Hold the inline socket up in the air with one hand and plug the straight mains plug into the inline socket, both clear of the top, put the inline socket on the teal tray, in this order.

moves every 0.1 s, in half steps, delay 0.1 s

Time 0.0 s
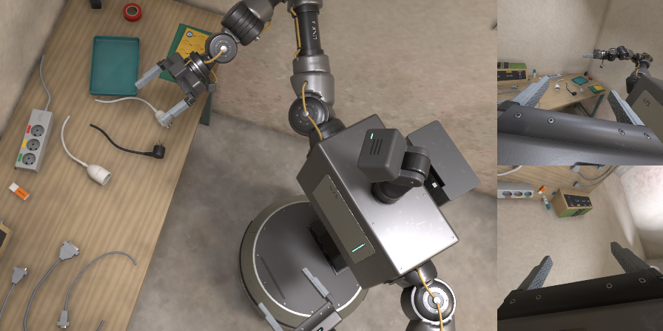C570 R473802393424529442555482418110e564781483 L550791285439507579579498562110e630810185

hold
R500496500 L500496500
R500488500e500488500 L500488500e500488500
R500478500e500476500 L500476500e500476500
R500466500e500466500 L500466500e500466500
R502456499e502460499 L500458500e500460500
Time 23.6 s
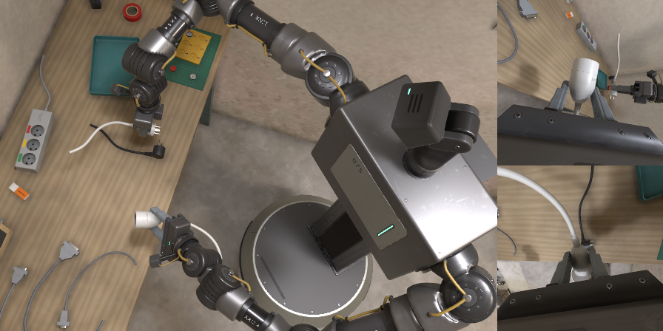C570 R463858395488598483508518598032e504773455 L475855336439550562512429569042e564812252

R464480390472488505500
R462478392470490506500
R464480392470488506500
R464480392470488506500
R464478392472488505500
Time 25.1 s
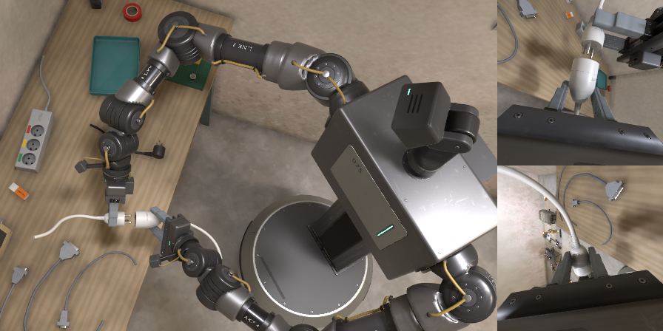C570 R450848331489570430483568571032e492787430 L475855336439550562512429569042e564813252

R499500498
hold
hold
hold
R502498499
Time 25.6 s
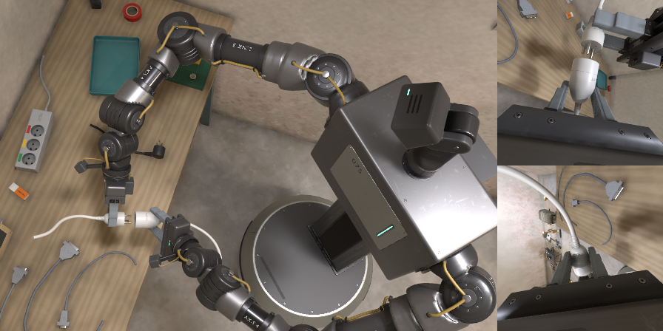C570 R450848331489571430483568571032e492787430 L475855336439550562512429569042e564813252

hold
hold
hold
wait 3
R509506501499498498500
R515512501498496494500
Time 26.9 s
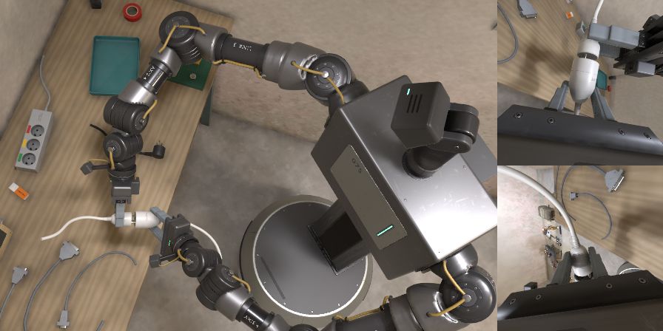C570 R455850331493570429483569570032e493788432 L475855336439550562512429569042e564813252

R509502501
R511502500
R513502502
R515502501
R517502500
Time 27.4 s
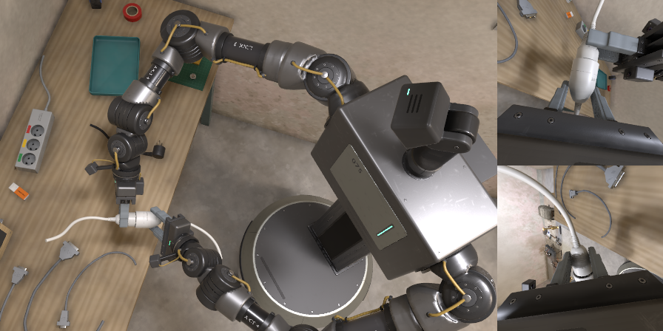C570 R457851331492570429483569570032e494789433 L475855336439550562512428569042e564813251

hold
R511502500
R506502500
hold
hold
R513502502
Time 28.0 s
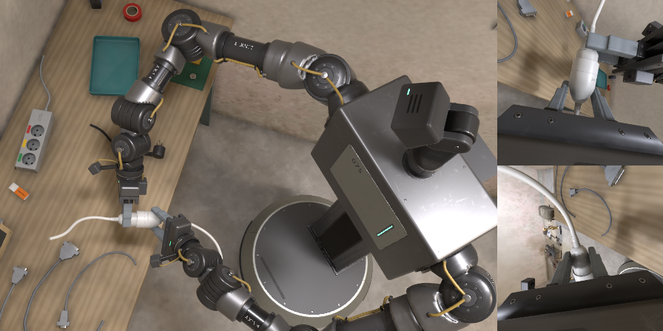C570 R459851331492570429483569570032e494789434 L475855336440550562512428569042e564813251

R522504501
R528506501
R532506500
R534508501
R538508499
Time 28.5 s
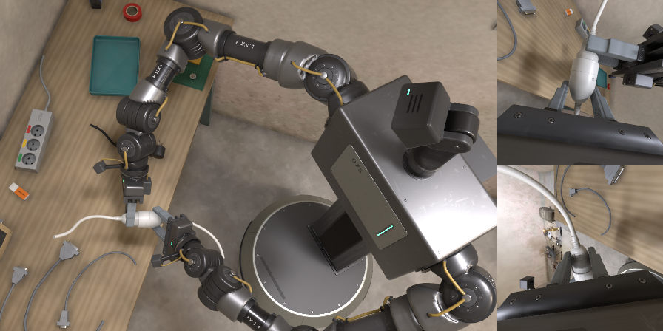C570 R461851332489569429482569570031e495789436 L477855337441550563513428568042e565813251

R540510499
R542510498
R540510499
hold
hold
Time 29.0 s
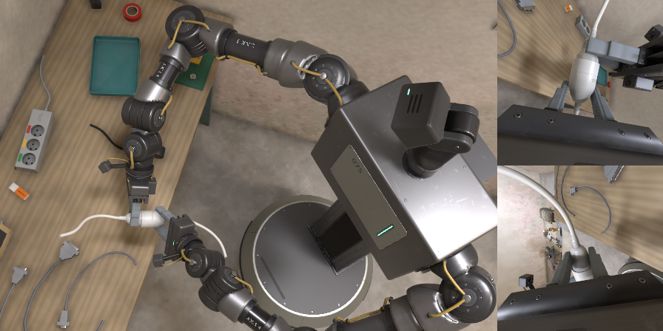C570 R463851332488569429482569570032e496790437 L478856337442550564514428568041e565813250

hold
R535516498500492489500
R537520498500490489500
R540520499
R542516498501492491500
R542516498
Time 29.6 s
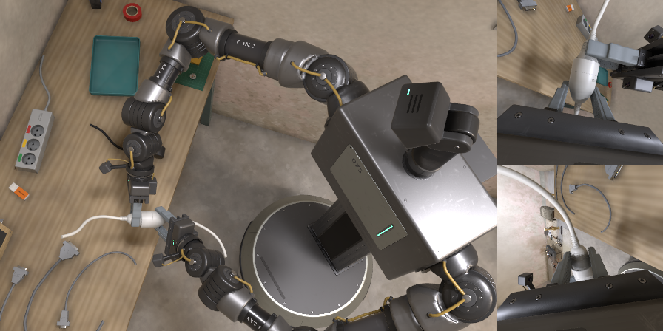C570 R464852332489569428482570569032e497790438 L478857337442551564513429569041e565813250

hold
hold
hold
R516510497
R496506495
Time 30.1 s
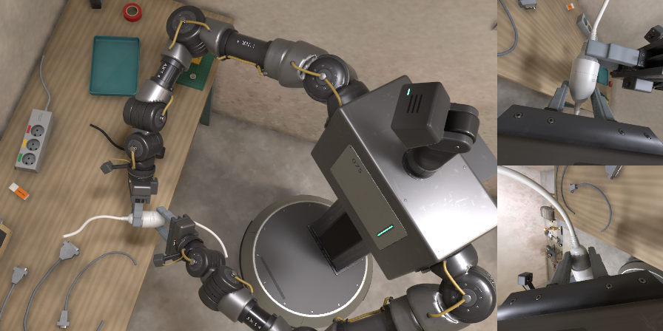C570 R464853332490568428481570569032e496791437 L478857337442551563512429569041e565813250

R483504495
R480502498
R483502500
R485500501
hold
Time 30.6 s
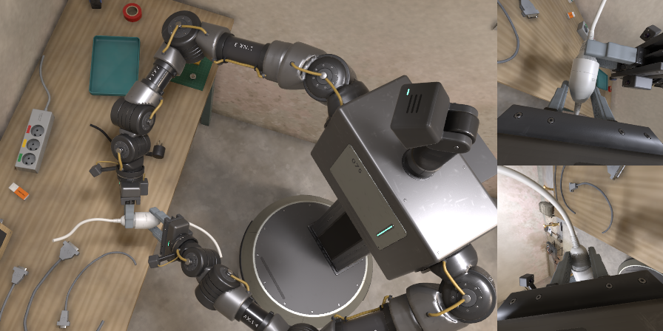C570 R460852331496569428483571568032e494790433 L474855336439550561511429569042e564812252

R491502503
hold
hold
hold
hold
R499504503
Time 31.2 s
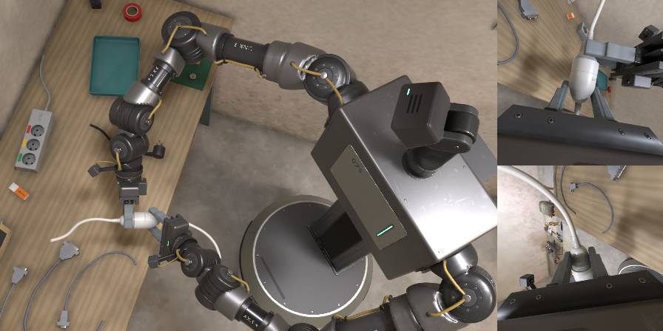C570 R460852331496569428483571568031e494790433 L474855336439550561511428569041e564812252

R503504503 L507496502501502502521
hold
hold
hold
L503500497
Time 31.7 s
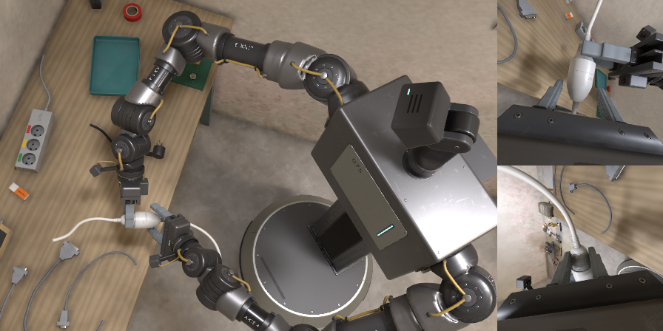C570 R460853331495569428482570569031e494790434 L475855336439549562512428569062e564813252

L512492487
L524482477
L539470459
L552462442
L559464426
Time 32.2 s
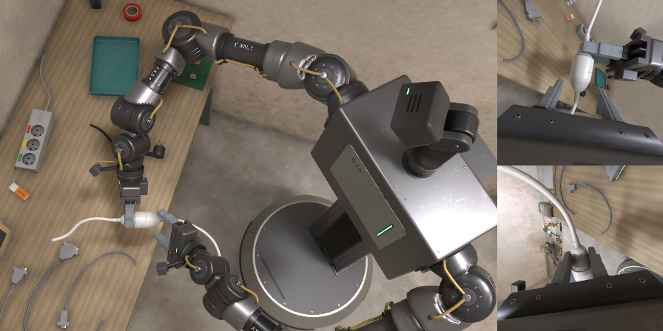C570 R460853331495569428482570569031e494790434 L482849328439549562512428569062e569812240

R501498502502500499500 L562470417
R498500518504496501500e498484507 L560476416
R495502540508492506500 L553480422
R490502567513486508500 L543486441
R487502589520482510500 L529490460
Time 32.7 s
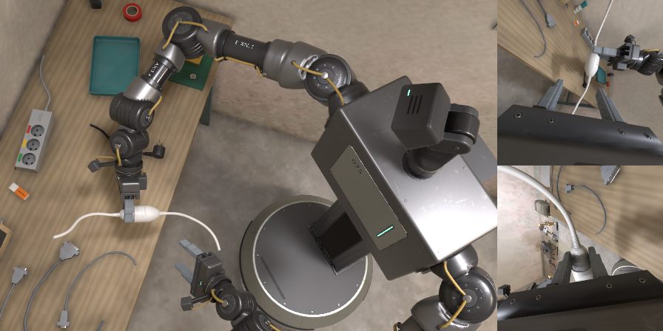C570 R459853339496574432475565572031e495786437 L497843308439549562512428569062e583810220

R482502606524478513500 L514494480
R480504613524476515500
R480504613526476514500
R480504613526476514500
R481502615526476514500
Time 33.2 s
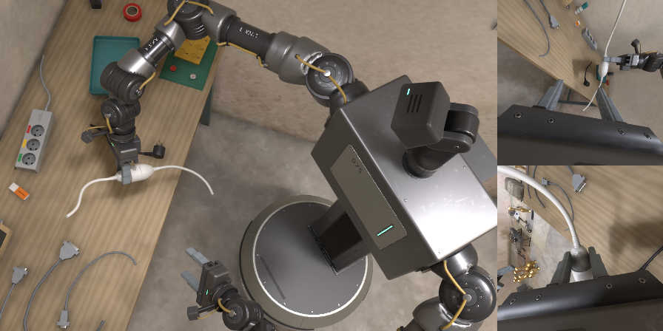C570 R453854368498586449453544576031e497778445 L498843305439549562512428569062e585809217

R479502615526476514500e507468521
R479502615526476514500
R479502615526476514500
R479504615526476514500
R477502616529476515500
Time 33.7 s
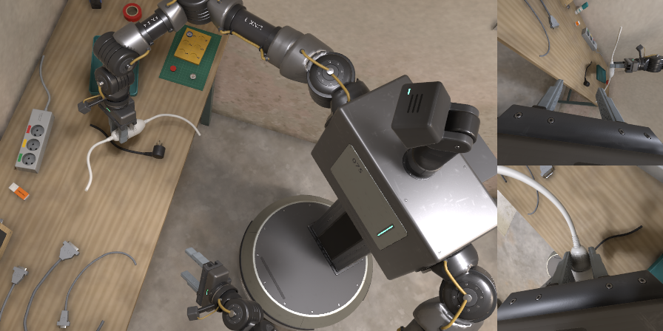C570 R448855398495595470432519571031e500771451 L498843305439549562512428569062e585809217

R477502616529476515500
R477500616527476516500
R477500616526476514500
R478500614526478514500
R477500616527478516500
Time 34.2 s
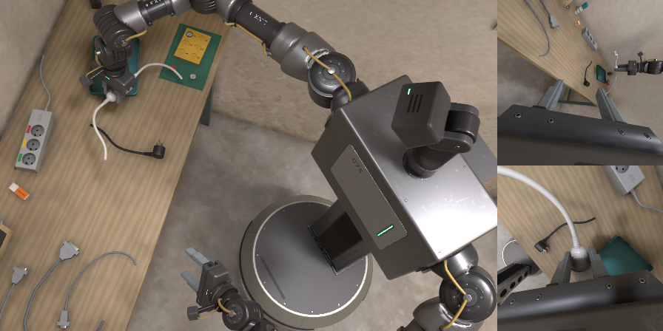C570 R442855429486599491417494555031e505769456 L498843305439549562512428569062e585809217

R476502614527476516500
R476510614526476514500
R478526607524478515500
R479550592522482514500
R481572574518484511500e493522492
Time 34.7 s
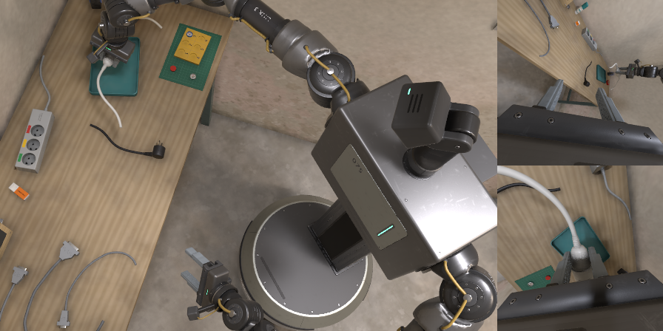C570 R436861457474596508410473534031e509770461 L499842305439549562512428569062e585809217

R487592549513490506500
R492602526506494506500
R496602508503498503500
R500594500
R501572497
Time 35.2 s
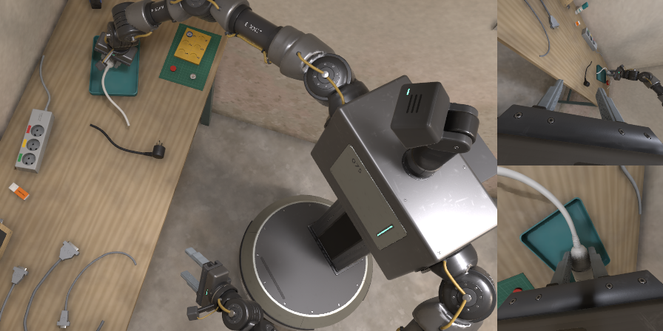C570 R433886465471595512409468527031e504782452 L498843305439549562512428569062e585809217

R501552497
R499532498
R501522497
R501512497
hold
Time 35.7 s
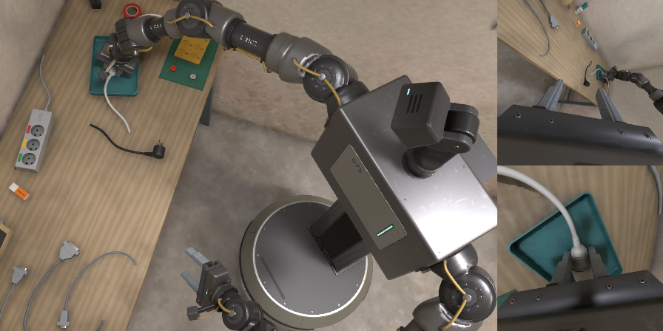C570 R434895465470595513409468527031e502790447 L498843305439549562512428569062e585809217

hold
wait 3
R500504500
R500510500
R502510499
R502506499500500500516
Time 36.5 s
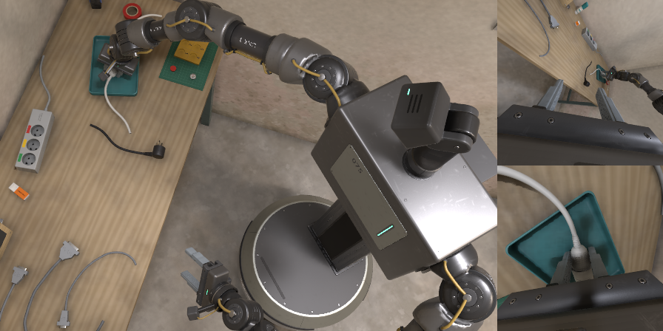C570 R433897465470595512409468527031e502791446 L498843305439549562512428569062e585809217

R500502500
hold
hold
hold
hold
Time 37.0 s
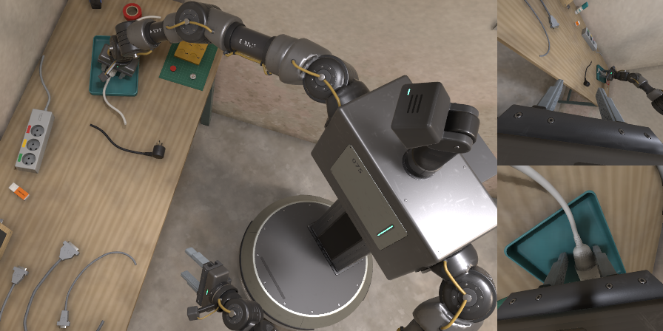C570 R433897465470595512409468527047e502792445 L498843305439549562512428569062e585809217

R502498499
R504494499
R504490499
R508478497
R511462494
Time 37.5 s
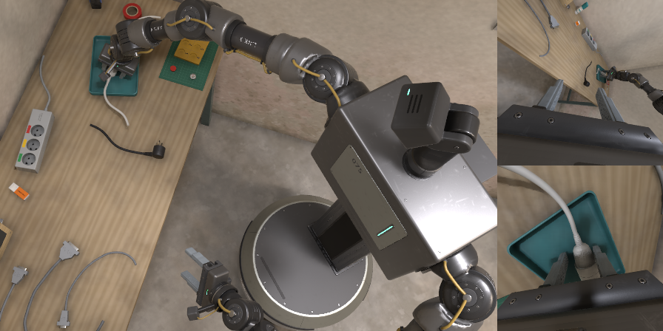C570 R434895464470595512409468527047e503789448 L498843305439549562512428569062e585809217

R519438493
R526420491
R530410489
R528414488
R522432490
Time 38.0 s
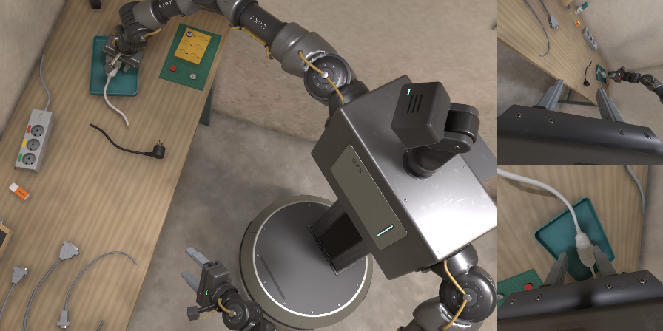C570 R441875462470595513409467527047e511774462 L499842305439549562512428569062e585809217

R514452493
R507476495
R502492499
hold
hold
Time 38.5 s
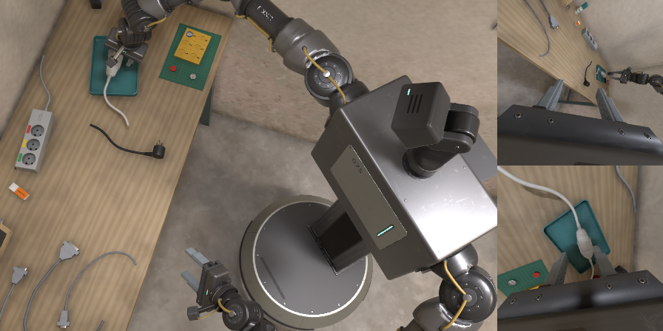C570 R442869461470595512409468527047e514770465 L498843305439549562512428569062e585809217

hold
hold
hold
hold
hold
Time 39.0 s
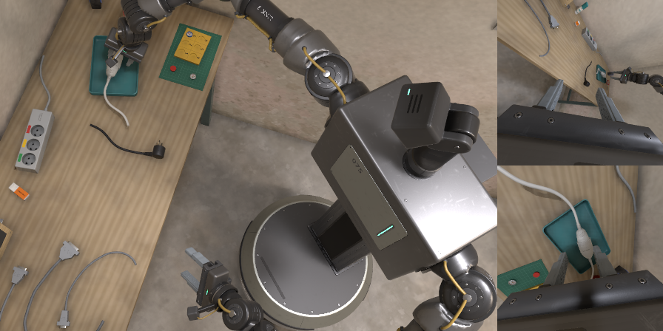C570 R443869461470595512409468527047e514770465 L498843305439549562512428569062e585809217

hold
hold
hold
hold
hold
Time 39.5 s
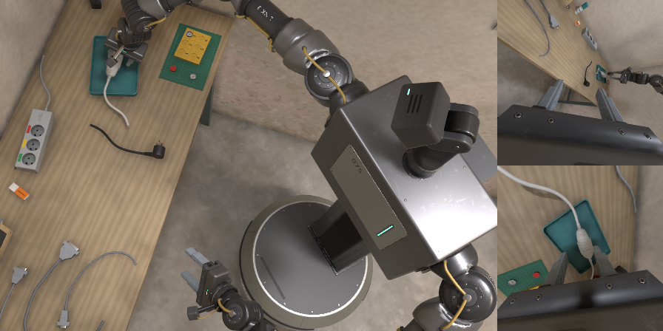C570 R442869461470595512409468527047e514770465 L498843305439549562512428569062e585809217

done
